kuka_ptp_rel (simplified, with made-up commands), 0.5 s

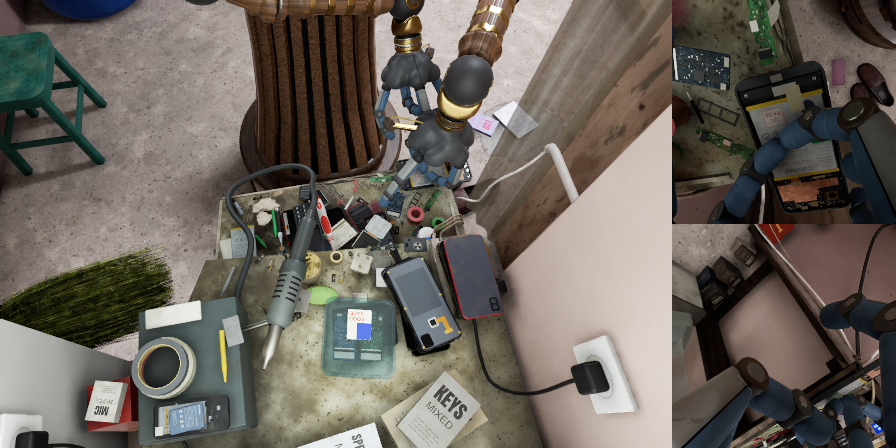R joints 0 22 -103 80 -14 -79 98, 356 215 778, 57 8 -82, 81 13 58, 56, tips 0 35 122, 56 0 179, 0 110 179, -57 0 180. L joints 91 26 -118 99 26 -81 60, 503 212 809, 6 -10 -99, -85 -53 0, 0, tips 0 9 162, 121 0 175, 0 -11 162, -121 0 174. Torso joints 586. Camera 1002 -25 1721, -40 3 -92, 10 99 -1

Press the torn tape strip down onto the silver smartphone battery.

R: PTP_REL {A1 -1.67, A2 1.07, A3 3.35, A4 -3.38, A5 1.08, A6 3.33, A7 -1.31}
R: GRIP(55.9)
R: SET_thumb({thumb_x 0.0, thumb_y 0.0, thumb_z -0.3})
R: SET_ring({ring_x 1.3, ring_y 0.0, ring_z 0.4})
L: PTP_REL {A1 0.05, A2 0.02, A3 -0.07, A4 0.05, A5 -0.01, A6 0.00, A7 0.03}
L: GRIP(0.0)
